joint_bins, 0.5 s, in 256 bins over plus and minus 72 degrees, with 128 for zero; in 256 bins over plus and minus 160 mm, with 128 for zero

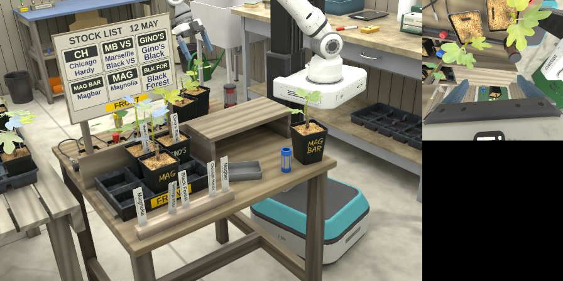R joints 122 35 69 22 93 -127, -170 -528 308, 46 3 -89, -6 100 0, 110. Torso joints 481. Base. Camera 1116 -1723 822, -65 61 -45, 71 70 -7

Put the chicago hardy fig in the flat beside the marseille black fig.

132 162 88 127 137 125 255 128 128 128 128
